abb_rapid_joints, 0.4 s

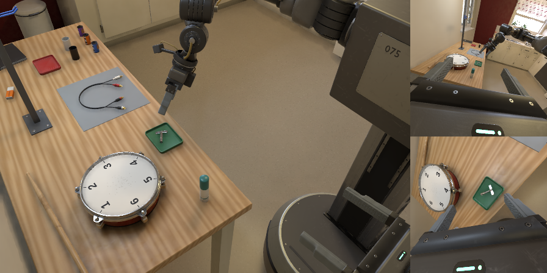R joints 104 76 -102 123 -71 -18 0, 489 -462 142, 48 -2 -88, -63 -70 -33, 110. L joints 52 46 -34 114 -44 23 -104, 513 114 319, 12 -99 -7, -99 -12 2, 110. Torso joints 687. Camera 838 225 803, -40 -56 -73, -82 58 0
T_ROB_R: MoveAbsJ [104.4,76.1,-101.9,123.5,-70.9,-17.6,0.3], vmax, fine, tool0;
T_ROB_R: g_MoveTo 110.0;
T_ROB_L: MoveAbsJ [52.4,46.1,-33.6,114.0,-44.3,22.7,-104.4], vmax, fine, tool0;
T_ROB_L: g_MoveTo 110.0;
Set_torso [687.3];

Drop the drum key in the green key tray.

Stop;
